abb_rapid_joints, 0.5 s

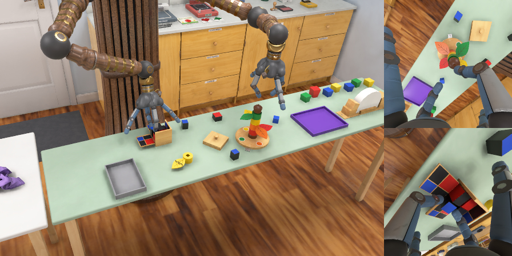R joints 31 82 -127 124 38 -72 112, 541 -77 57, 37 -2 -93, 93 -1 37, 36, tips 0 -28 178, 132 0 168, 0 27 178, -132 0 168. L joints 54 72 -76 87 71 -102 113, 749 399 266, 1 0 -100, -11 -99 0, 47, tips 0 33 179, 146 0 157, 0 -33 178, -146 0 157. Torso joints 422. Base. Camera 1811 -499 1080, -71 35 -61, 42 91 4
T_ROB_R: MoveAbsJ [30.9,82.2,-127.3,124.1,37.7,-72.5,111.5], vmax, fine, tool0;
T_ROB_R: g_MoveTo 35.9;
T_ROB_R: Set_thumb [0.0,-28.4,178.2];
T_ROB_R: Set_index [132.1,-0.1,168.5];
T_ROB_R: Set_middle [0.2,27.0,177.8];
T_ROB_R: Set_ring [-131.7,0.0,168.4];
T_ROB_L: MoveAbsJ [53.5,72.4,-75.5,87.1,71.1,-102.2,112.5], vmax, fine, tool0;
T_ROB_L: g_MoveTo 47.0;
T_ROB_L: Set_thumb [0.0,33.4,178.7];
T_ROB_L: Set_index [146.3,0.0,157.3];
T_ROB_L: Set_middle [0.0,-33.2,178.4];
T_ROB_L: Set_ring [-146.3,0.0,157.2];
Set_torso [421.6];
Set_base [0.0,0.0,0.0];

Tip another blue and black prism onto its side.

T_ROB_R: MoveAbsJ [31.3,83.1,-126.2,125.3,38.9,-73.2,111.2], vmax, fine, tool0;
T_ROB_R: g_MoveTo 37.0;
T_ROB_R: Set_thumb [0.0,-27.7,178.2];
T_ROB_R: Set_index [141.0,-0.1,161.4];
T_ROB_R: Set_middle [0.2,28.7,178.8];
T_ROB_R: Set_ring [-141.0,0.0,161.6];
T_ROB_L: g_MoveTo 46.9;
T_ROB_L: Set_index [146.4,0.0,157.5];
T_ROB_L: Set_middle [0.0,-33.3,178.4];
T_ROB_L: Set_ring [-146.5,0.0,157.5];
Set_base [0.1,0.0,0.0];
